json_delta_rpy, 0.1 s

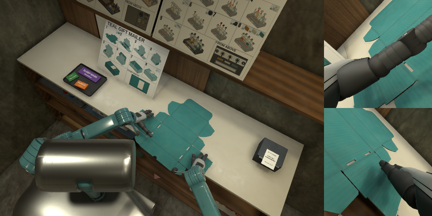R 428 -179 797, -10 0 -100, 100 -1 -10, 30, tips 56 104 75, 27 143 97, 4 154 100. L 486 181 798, -10 0 -99, -99 7 10, 96, tips 122 0 32, 27 -144 97, 5 -154 100. Base. Camera 17 -193 1945, 47 25 -85, 53 -84 5

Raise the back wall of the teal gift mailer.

{"right": {"grip": 0.30}, "left": {"position": {"x": -6.0, "y": 0.7, "z": -0.1}, "rotation": {"roll": 0.0, "pitch": -0.2, "yaw": 0.6}, "middle": {"middle_x": -0.2, "middle_y": 0.3, "middle_z": 1.2}}}
